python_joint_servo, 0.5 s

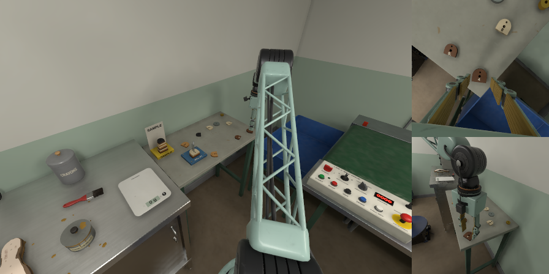R joints 54 66 54 0 61 -85, 640 -842 58, 0 0 -100, 52 -86 0, 66. Torso joints 155. Camera 45 152 779, 59 -53 -60, -67 -74 0
arm.servo_j([0.943, 1.147, 0.942, -0.003, 1.057, -1.484])
arm.gripper.move(0.066)
torso.move(0.155)

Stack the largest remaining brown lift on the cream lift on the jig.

arm.servo_j([0.942, 1.151, 0.964, 0.000, 1.025, -1.485])
